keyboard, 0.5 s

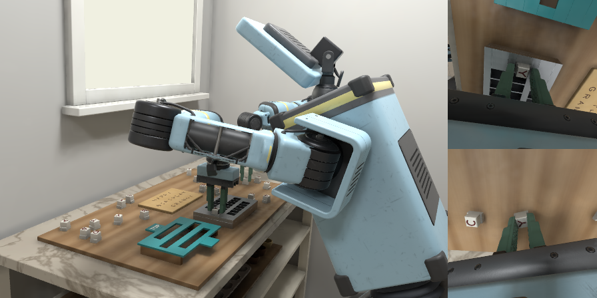R 105 428 1476, 0 100 0, -99 0 14, 17. L 1 415 1114, 1 100 0, -91 1 42, 27. Base. Camera 471, 1 21 98, 100 -5 0

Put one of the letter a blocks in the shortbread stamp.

R> a9 r45 s51 q30 x5 L> a57 r26 s14 q20
